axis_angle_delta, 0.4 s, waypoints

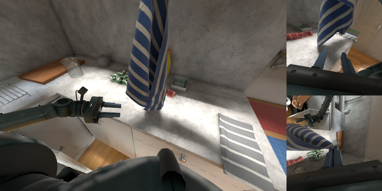R 432 46 1446, -3 84 -55, -12 54 83, 2. L 353 183 1026, 28 -94 -18, -96 -29 -1, 40. Base. Head 12 42. Camera 111 17 1359, 73 15 -67, 21 -98 0

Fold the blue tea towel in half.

right position: 0.2 -0.8 0.0; rotation: -0.36 -0.59 -0.73 7.5; gripper: 0.0
left position: 0.0 0.2 0.0; rotation: -0.48 0.04 -0.88 0.7
base: 0.0 0.0 0.0
head: 0.2 0.0
